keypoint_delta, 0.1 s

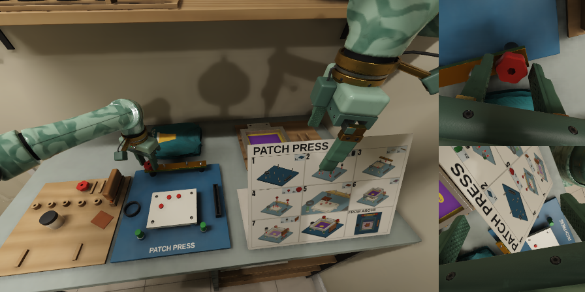R 192 226 243, 0 100 0, -19 0 -98, 110. L -247 477 389, 0 100 0, -93 0 37, 44. Base. Camera 551, 0 71 71, 100 0 0

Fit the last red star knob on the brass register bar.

R500500500 L500500500499500496502499503 B500500500
